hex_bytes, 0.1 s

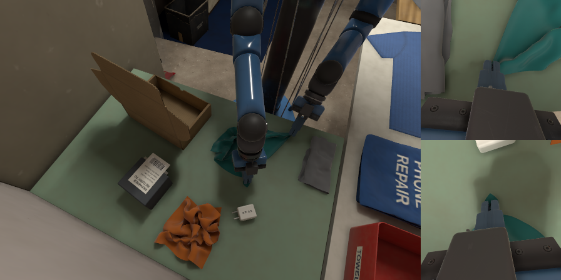R 106 678 215, 4 95 -30, -99 0 -13, 3. L 286 666 383, -36 77 -53, -83 0 55, 1. Base. Camera 702, -2 88 47, 100 2 0

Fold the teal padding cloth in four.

8057FE7B47D27F7834F0682B7FF7EA7E081B82FFFF800800800
